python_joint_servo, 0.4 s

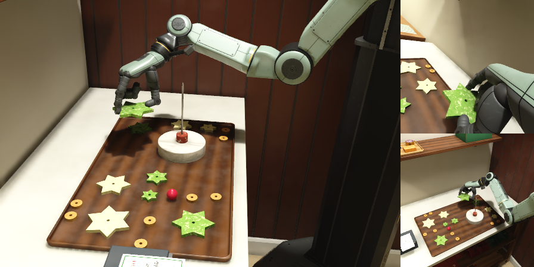R joints 64 24 82 42 -78 -39, 499 -467 139, 26 17 -95, 92 -33 20, 40, tips 22 21 129, 28 109 152, 8 52 89, -13 48 80. Torso joints 735. Base. Camera 1125 385 624, -64 -61 -47, -70 71 4
arm.servo_j([1.110, 0.418, 1.424, 0.737, -1.357, -0.677])
arm.gripper.move(0.040)
arm.move_thumb(0.022, 0.021, 0.129)
arm.move_index(0.028, 0.109, 0.152)
arm.move_middle(0.008, 0.052, 0.089)
arm.move_ring(-0.013, 0.048, 0.080)
torso.move(0.735)
base.move(0.000, 0.000, 0.000)

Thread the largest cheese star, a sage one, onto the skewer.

arm.servo_j([1.127, 0.320, 1.828, 0.631, -1.502, -0.365])
arm.gripper.move(0.025)
arm.move_thumb(0.022, 0.022, 0.129)
arm.move_index(0.028, 0.102, 0.152)
